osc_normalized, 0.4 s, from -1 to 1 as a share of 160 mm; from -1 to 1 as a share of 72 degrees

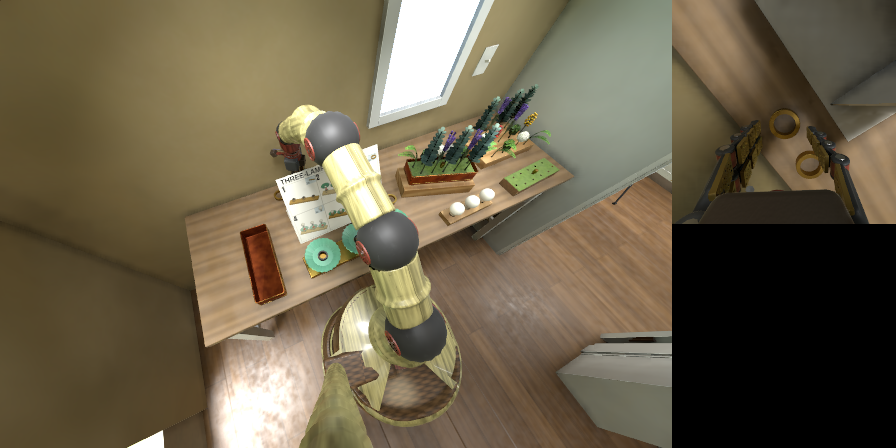R 736 207 66, 1 0 -100, -94 34 -1, 69. Base. Camera 44 181 896, 46 -10 -88, -21 -98 0

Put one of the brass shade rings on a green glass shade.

[-0.008, -0.009, -0.001, 0.000, 0.000, 0.000, -0.04, 0.000, 0.000, 0.000]
